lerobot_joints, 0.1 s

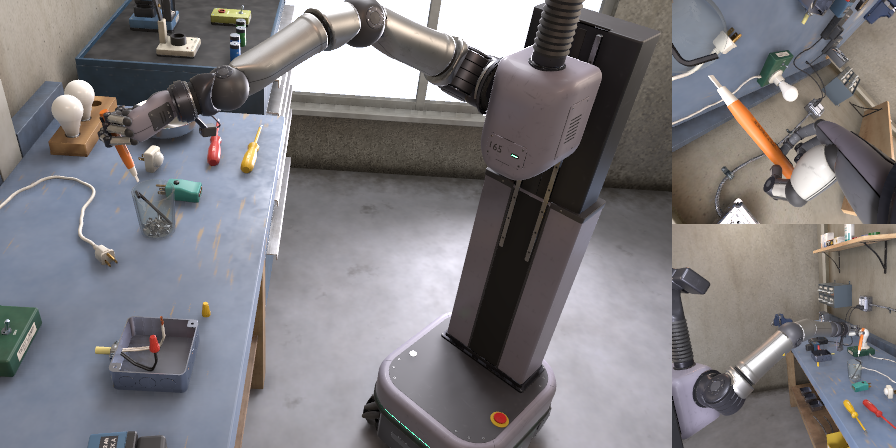R joints 124 20 17 53 56 22 -169, 763 -355 1119, 52 -85 -14, 83 53 -15, 8, tips 14 23 91, 16 49 92, 6 38 52, -9 36 47. Torso joints 724. Camera 1137 507 1612, -58 -54 -60, -72 70 7
{"j1.pos": 124.5, "j2.pos": 20.4, "j3.pos": 17.3, "j4.pos": 53.1, "j5.pos": 55.8, "j6.pos": 21.7, "j7.pos": -169.4, "grip.pos": 10, "thumb_x.pos": 14.0, "thumb_y.pos": 22.6, "thumb_z.pos": 91.2, "index_x.pos": 16.4, "index_y.pos": 49.1, "index_z.pos": 92.3, "middle_x.pos": 5.8, "middle_y.pos": 37.8, "middle_z.pos": 52.2, "ring_x.pos": -8.7, "ring_y.pos": 36.1, "ring_z.pos": 46.8, "t1.pos": 723.5}

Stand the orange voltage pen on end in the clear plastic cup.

{"j1.pos": 124.6, "j2.pos": 18.9, "j3.pos": 15.6, "j4.pos": 58.3, "j5.pos": 47.1, "j6.pos": 24.7, "j7.pos": -157.5, "grip.pos": 0, "thumb_x.pos": 14.0, "thumb_y.pos": 25.4, "thumb_z.pos": 89.2, "index_x.pos": 17.1, "index_y.pos": 41.0, "index_z.pos": 88.0, "middle_x.pos": 5.8, "middle_y.pos": 37.9, "middle_z.pos": 52.1, "ring_x.pos": -8.6, "ring_y.pos": 35.5, "ring_z.pos": 47.3, "t1.pos": 723.6}
